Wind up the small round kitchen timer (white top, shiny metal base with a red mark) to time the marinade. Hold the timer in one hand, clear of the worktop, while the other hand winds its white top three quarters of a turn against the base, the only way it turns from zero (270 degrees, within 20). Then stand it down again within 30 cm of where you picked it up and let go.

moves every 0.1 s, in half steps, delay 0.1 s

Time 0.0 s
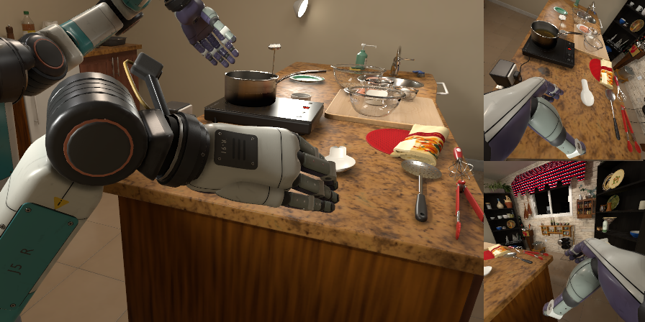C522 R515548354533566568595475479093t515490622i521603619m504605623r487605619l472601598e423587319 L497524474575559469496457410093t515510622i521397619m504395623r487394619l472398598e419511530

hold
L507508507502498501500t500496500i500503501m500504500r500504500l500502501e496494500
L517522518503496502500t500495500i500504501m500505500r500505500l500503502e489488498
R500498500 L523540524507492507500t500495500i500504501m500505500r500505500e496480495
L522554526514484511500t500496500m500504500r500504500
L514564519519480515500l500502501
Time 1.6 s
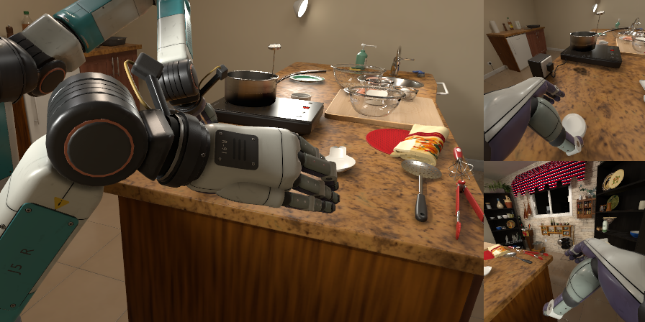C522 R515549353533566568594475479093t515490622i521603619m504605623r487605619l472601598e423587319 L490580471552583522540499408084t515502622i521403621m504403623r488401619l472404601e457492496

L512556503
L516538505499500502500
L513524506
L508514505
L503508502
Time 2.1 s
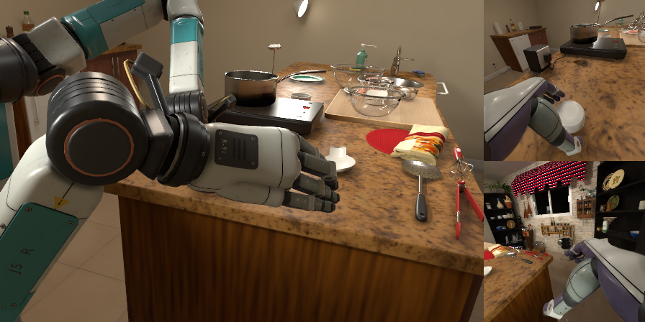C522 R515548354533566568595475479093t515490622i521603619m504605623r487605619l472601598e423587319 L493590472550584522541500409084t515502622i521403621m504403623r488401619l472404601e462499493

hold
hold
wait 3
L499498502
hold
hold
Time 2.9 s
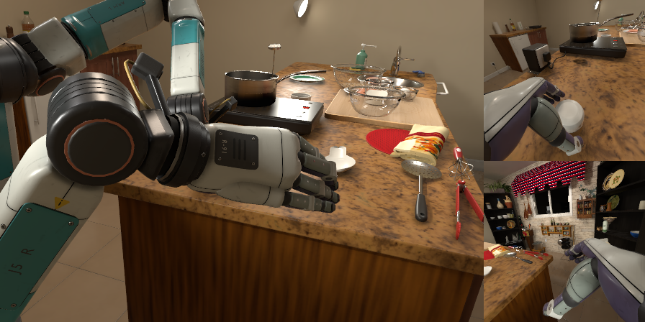C522 R515548354533566568595475479093t515490622i521603619m504605623r487605619l472601598e423587319 L493591473550584522541500409084t515502622i521403621m504403623r488401619l472404601e462499493

R499500502
R499500509500496500500t500504500i500497501m500496500r500496500l500498501 L502502501t500496500i500504501m500504500r500504500l500503501
R501500522500492500500t500505501m500498500l500497502 L503506502t500493500i500507502m500507500r500507500l501506502
R501502532500492500500t501520503i500491503m500494501 L501506503t500490500i500509502m500510500r500510500l501508503
R503504540500490500500t500501500i500499500m500498500l500499500e504496500 Lt500489500i500510501m500511500r500511500l500505502
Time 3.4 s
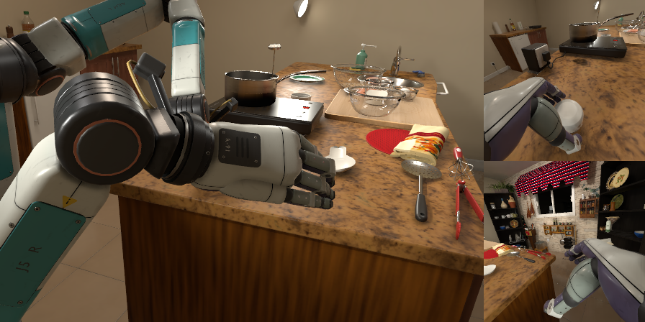C522 R515549358530566569595475483089t515497623i521599620m504602623r488601620l472599600e424587321 L494592473550584522541500409071t515496622i521410623m504409623r488408619l472409603e463499493

R502504546500490500500t500506500i500497501m500497500e503490492 Lt500490500i500511500m500511500r500511500l500504502
R503504547500490500500t500492498i500503499m500501499e506492499 Lt500493500i500510500m500510500r500511500l500505502
R504504550500490500500m500501500e507492500 Lt500494500i500502501m500501500r500503500
R504504550500490500500m500501500e508488495 Lt501476496i499510501m500503499
R502504549500492500500e509490501 Lt503460489i499519499m500508498
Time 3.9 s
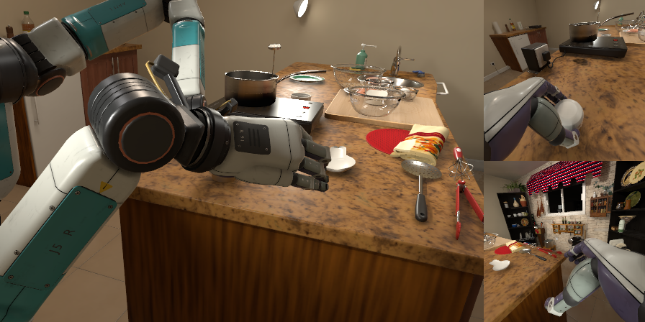C522 R516550371523566571597475492090t515496622i521600620m504601623r488601620l472599600e426584319 L494592473550584522541500409057t515489622i521416623m504417623r488419620l472416606e463499493

R502506549500492500500e510490504 Lt503461488i499523498m500511497
R503506552499492502500e510484499 Lt504460487i500528496m500517497r500501500l500502500
R502504549499492502500e514486504 Lt504461486i500529495m500519496r500505500l500505501
R502506549499492502500e513486506 L500500500l500505501
R504506550500492500500e513482501 Li499528496m501517497
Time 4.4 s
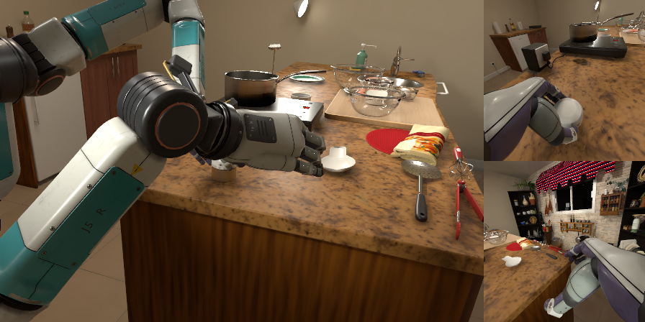C522 R517552385516567572597477500090t515495622i521600620m504601623r488601620l472599600e429580321 L494592473550584522541500409054t515486622i521418623m504417623r488422620l472421607e463499493

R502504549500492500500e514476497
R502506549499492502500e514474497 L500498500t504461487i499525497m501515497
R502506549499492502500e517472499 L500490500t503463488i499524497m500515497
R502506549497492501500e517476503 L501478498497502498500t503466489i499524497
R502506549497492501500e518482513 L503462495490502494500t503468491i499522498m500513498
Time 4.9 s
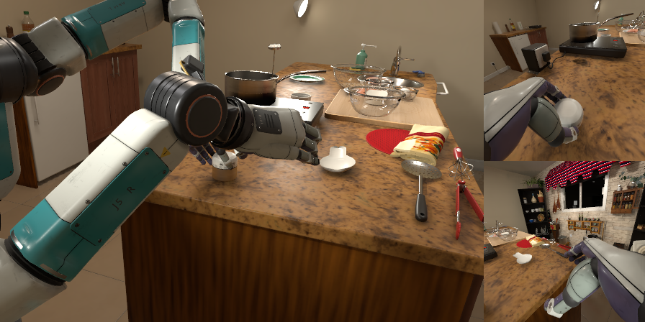C522 R517554399510569572597478508091t515495622i521600620m504601623r488601619l472599600e434573320 L494590473551584521540498408054t515486623i521417623m504417623r488423620l472422607e461498495

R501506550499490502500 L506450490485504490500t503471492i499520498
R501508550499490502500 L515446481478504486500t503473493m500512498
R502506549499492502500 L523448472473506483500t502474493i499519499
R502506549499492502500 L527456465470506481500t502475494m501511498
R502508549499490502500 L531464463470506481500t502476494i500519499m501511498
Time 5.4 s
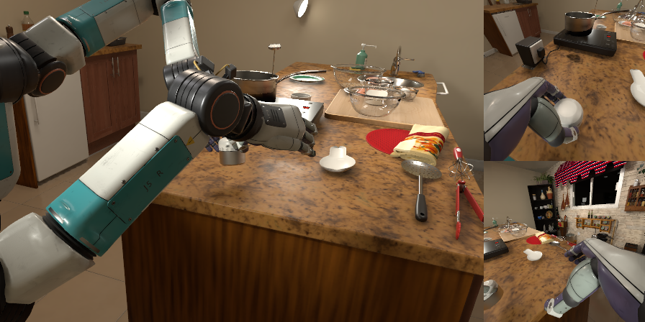C522 R518557412502570572597480517091t515495622i521600620m504601623r488601619l472599600e439571329 L499576466562578500534473410055t516486622i520416623m504417623r488423620l472422607e450496506

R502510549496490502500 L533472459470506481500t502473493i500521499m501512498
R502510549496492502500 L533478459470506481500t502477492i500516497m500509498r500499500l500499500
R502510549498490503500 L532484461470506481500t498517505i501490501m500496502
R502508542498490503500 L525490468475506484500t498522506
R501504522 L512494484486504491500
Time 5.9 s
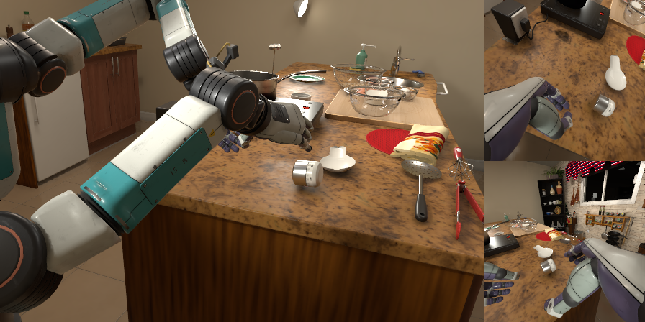C522 R518560425493571570595483527091t515495622i521600620m504601623r488601620l472599600e443568338 L509570455574563477523444420032t516473621i521428623m504425623r488423620l472421607e447500511

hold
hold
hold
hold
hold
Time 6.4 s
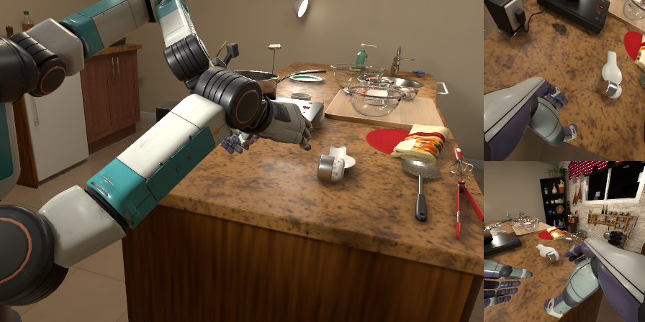C522 R518560426493572570595484527091t515495622i521600620m504601623r488601620l472599600e443568339 L509570454575562475521443421043t515482622i521423623m504423623r488423620l472421607e447501512

L500498500t500499500i500501500m500501500r500501500l500501500
R498498499496498495500 L503498502506504502500t500503500i500497500m500497500r500497500l500498499
R497498498491494487500 L511500505514510504500t500506501i500494500m500493500r500494500l500494499
R493496496486492481500 L519500507520514506500t500510501i500490500m500490500r500491500l500491498
R490496494483490478500 L527502513525516506500t500511500i500489499m500489499r500489500l500492498
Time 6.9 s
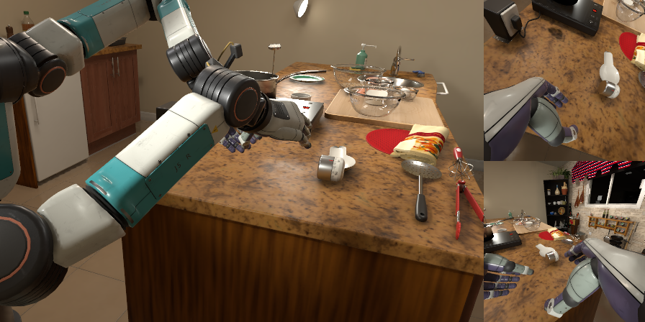C522 R518560425496576565592478532091t515495622i521600620m504601623r488601620l472599600e443567337 L511570455571566477517451415055t515487623i521418623m504417623r488417620l472416606e448498509

R486494491483488475500 L536502518529518507500t500511500i500489499m500489500r500489500l500491497
R486494489481488474500 L544504521531520508500t500511499i500490498m500489500r500490500l500491497
R485494486479488473500 L548504521531520508500t500511500i500490498m500489500r500492500l500492497
R484494488480486471500 L552506523532520506500r500493500l500494497
R482494487480486471500 L553508524532520506500r500495500
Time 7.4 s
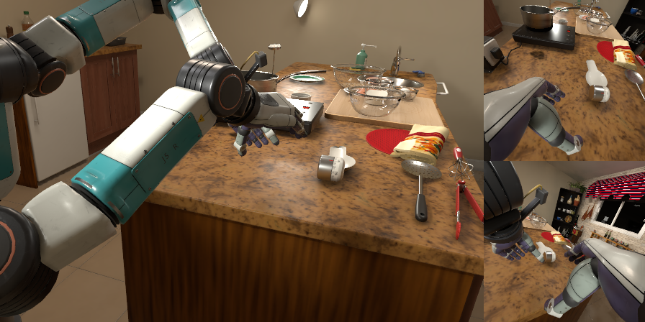C522 R515559422511586550579462547091t515495622i521600620m504601623r488601619l472599600e442566332 L524572461563576485503479402087t515504622i522402621m504401623r487402620l472403601e453494501

R484494485481488474500 L555508525531520508500r500497500
R484494485481488474500 L556508524531520508500
R481496485479488473500 L556512524531520508500
R482496484479488473500 L554514523532520506500e529514473
R482496484479486473500 L553516522532520506500e528528485
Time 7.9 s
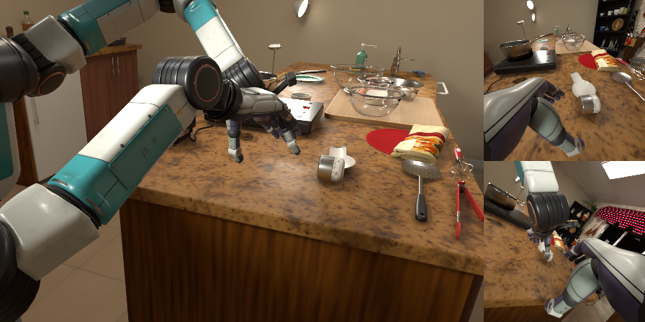C522 R511558417529589535562454564091t515495622i521600620m504601623r488601619l472599600e440564325 L539576468555584498484508402090t515505622i522401620m504399623r487399620l472402600e461494492

R482496484479486473500 L547518520529518507500e526528486
R482496484481488474500 L540518516527516505500e522526488
R482496484482488472500 L531516510521514504500e518528495
R484496485480488471500 L523516508515512502500e515524495
R484498488479488473500 L515512507511508502500
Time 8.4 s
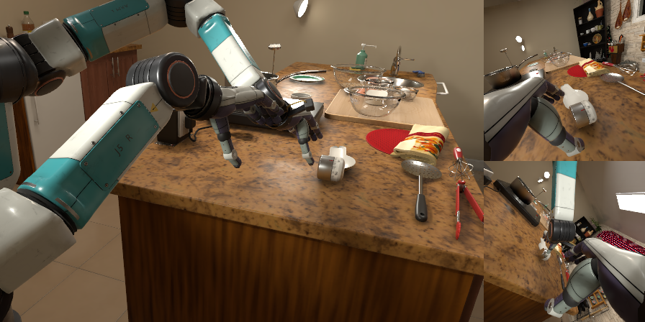C522 R507557412549584524540454579091t515495622i521600620m504601623r488601619l472599600e437563317 L549581473550586510469528409090t515505622i522401620m504399623r487399620l472402600e466502489

R486498489481488474500 L508508503506504502500
R488498490483488475500 L503504502
R488498493483488478500 L500502500
R492498495486492481500
R493500496488494485500
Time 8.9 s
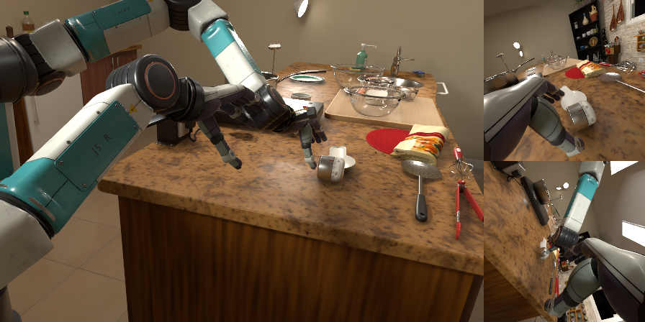C522 R504556409565574517522460589091t515495622i521600620m504601623r488601619l472599600e435561312 L551582473550586511467531411090t515505622i522401620m504399623r487399620l472402600e467502488

hold
hold
R500498500500500500500
hold
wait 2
R497498501498496496500 L516522520t500498500i500503501m500504500r500503500l500502501
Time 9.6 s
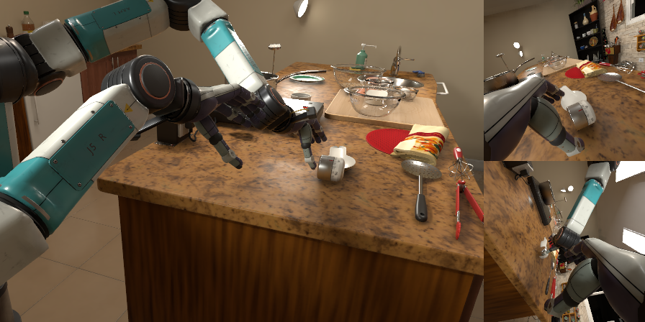C522 R504556409568572515519462591091t515495622i521600620m504601623r488601619l472599600e434560312 L551582473550586511467531411090t515505622i522401620m504399623r487399620l472402600e467502488

R497498501494492494500 L531546534502500501500t500494500i500506502m500507500r500506500l500505502
R497500501491490492500 L536556530t500491500i500509502m500510500r500509500l500508503
R498498499489488491500 L531550515t500489500i500510502m500511500r500510500l500507503
R494496498488486490500 L518532505t500490500i500511501m500511500r500511500l500504502
R494494498487486487500 L507514500t500491500i500511501m500511500r500511500l500503502
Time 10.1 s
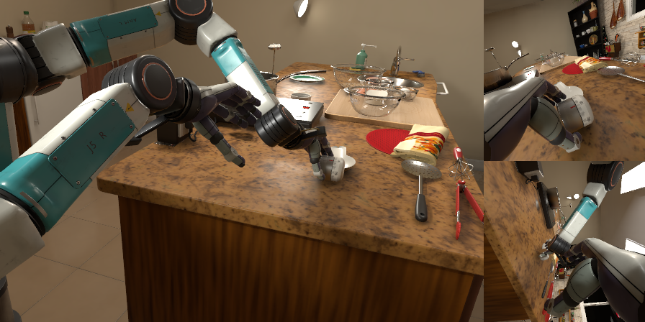C522 R504556409572568516507470595091t515495622i521600620m504601623r487601620l472599600e434557310 L558595479549586512467531411065t515494622i521413623m504413623r488412620l472410604e473511484

R494494501485486486500 L502504501t500492500i500509500m500505500r500510500l500505502
R494496501484486488500 Lt500494500i499498500m500505500r500504500l500508502
R496496500486488489500 Lt500496500i499502500m500502500r500503500l500507502
R494494498486488489500 Lt501479497i499512500m500507499
R493494500483486489500 Lt502464490i499524498m500513497
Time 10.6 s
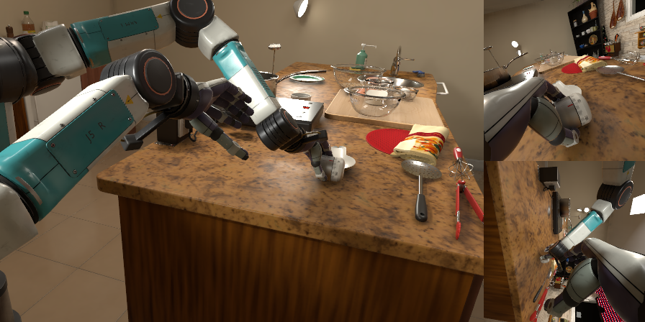C522 R502554409577561517492483598091t515495622i521600620m504601623r488601619l472599600e434551308 L559595479549586512467531411057t516489623i521417623m504418623r488421620l472419607e473511484

R493492500483486489500 Lt503460488i500525498m500514497
R494494498483488489500 Lt503458485i500529495m500518496r500501500l500502500
R494494498484488488500 Lr500504500l500505501
R493492500483488489500
R493492500483488489500 Lt503459486i499528496
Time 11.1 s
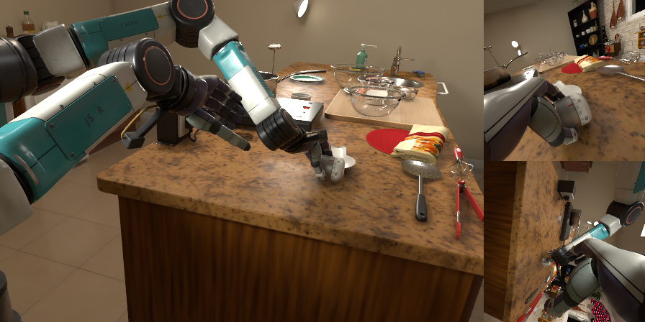C522 R501552409582555517479501598091t515495622i521600620m504601623r487601619l472599600e435545307 L559596479549586512467531411054t515487623i521417623m504418623r488424620l472423607e473511484

R493492500483490489500 L498492499497502501500t503463488i499526497m500517497
R493492500481490488500 L497482498497508501500t502466490i499523498m500516497
R490492501480488490500 L495474497494514498500t502470492i499520498m501514497
R490490501482490491500 L493470496491520499500t501474493i500518498m501513497
R493492500482492491500e501470498 L488468493488526500500t501477495i500517499m501512498
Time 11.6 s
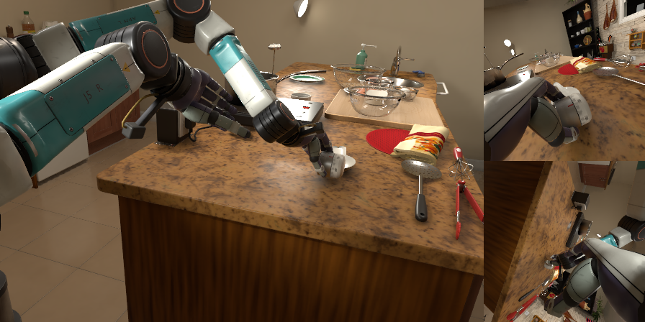C522 R499550409585549517470520593091t515495622i521600620m504601623r488601620l472599600e436539308 L558591478550587503458527413055t515487623i521417623m504418623r487425620l472424608e469508490

R493492500485492490500 L484468488487530499500t501479495i500516499
R493492500488492493500 L484472488487526499500t500481496i499514499m500511498
R494494498489494495500 L488478490489520498500i499515499
L494488494494512498500t501477495i499517499m500512498
Lt501475494
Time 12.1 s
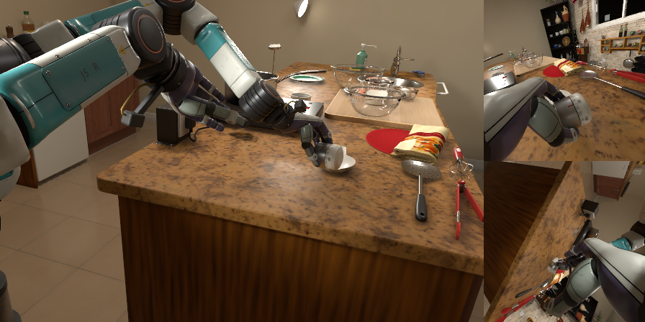C522 R498549408587546516466533588091t515495622i521600620m504601623r487601619l472599600e436534308 L555585474550585484441519422055t515488623i521417623m504418623r487425620l472424608e460506502

R500500500 Li500517499
hold
R497498501498500499500 L497496501500502500500t502474494i500518499m500512498
R496496500493496496500 L493490496496508500500t502473493
R493492500484492492500 L488484490492516497500
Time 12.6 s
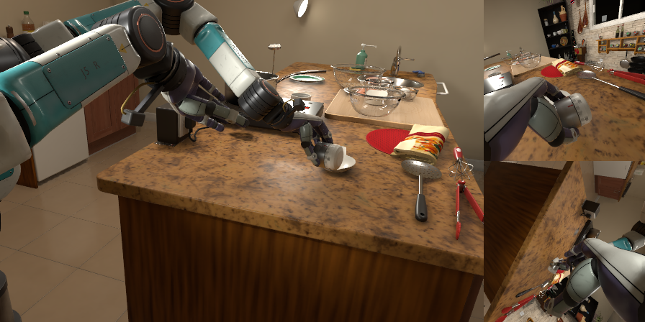C522 R498548408588545516466535587091t515495622i521600620m504601623r488601619l472599600e436533308 L554584474549585481438518423055t515488623i521417623m504418623r487425620l472424608e458506504

R488488500476488489500 L484476485489524498500t502472492i499519498m500513497
R487486501471486486500 L478472482485530498500t502471492i499520498
R487486499468488487500 L474470477483532497500t502470492m501514497
R487484499467488489500 L474470477483532497500t502471492
R487484499467488489500 L475470472483534497500
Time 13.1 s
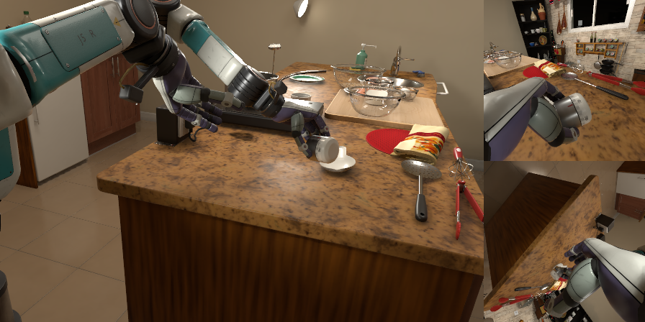C522 R495545408591539516462561569091t515495622i521600620m504601623r487601620l472599600e437523311 L549577467543580457420511441055t515488623i521417623m504418623r487425620l472424608e447510516

R488484497467488489500 L473470471483534497500
R487484499467488489500 L473470468484532495500t502472492m500513497
R487484501468488491500 L473470468484532495500
R488484500467488493500 L471472467484532495500
R488484500465488492500 L469470466484532495500t502473493i500519498
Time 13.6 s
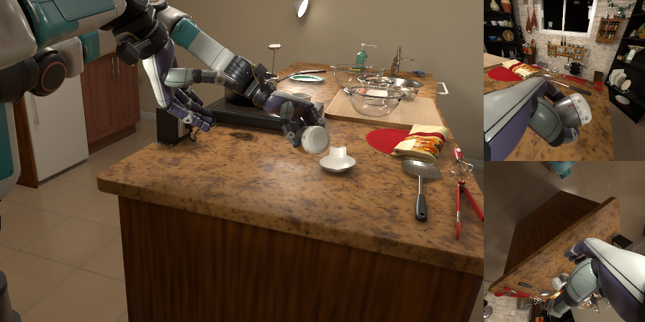C522 R492541408592535515462583542091t515495622i521600620m504601623r487601620l472599600e438511317 L541569458529570434406508467055t515487623i521417623m504418623r487425620l472424608e439510522

R487484499465488492500 L468472465483532494500
R487484499467488493500 L469470464483532494500
R488484500465490495500 L469472464484532495500
R488484500465490495500 L468470461484532495500t501475494i500518499
R488484500464488496500 L466472460483532494500t501476494m500512498
